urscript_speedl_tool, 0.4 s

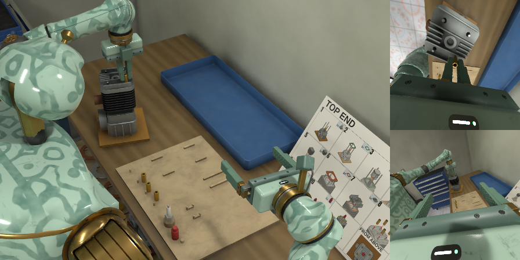R 110 720 770, -44 7 90, 90 9 43, 110. L -215 880 1319, 0 100 0, 90 0 44, 11. Base. Camera 1109, 0 64 77, 100 1 0

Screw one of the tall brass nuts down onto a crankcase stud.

speedl(in_tool([0.000, 0.000, 0.000, 0.00, 0.00, 0.00]), a=5) # right
rq_move(0) # right
speedl(in_tool([0.000, 0.000, 0.000, -0.01, 0.00, 2.17]), a=5) # left
rq_move(255) # left
set_base([0.000, 0.000, 0.000])
